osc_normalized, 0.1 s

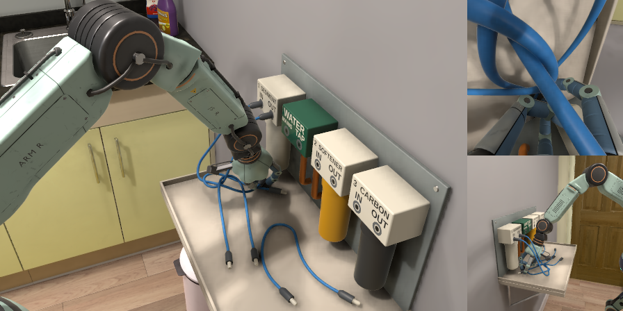R 546 354 856, 28 35 -89, 55 70 45, 35, tips 0 28 102, 21 12 147, -21 12 147. Camera 270 -487 1564, 20 79 -58, 97 -26 -2

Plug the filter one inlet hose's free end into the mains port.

[0.000, 0.000, 0.000, 0.000, 0.000, 0.000, 0.63, 0.000, 0.000, 0.000, 0.000, 0.000, 0.000, 0.000, 0.000, 0.000]
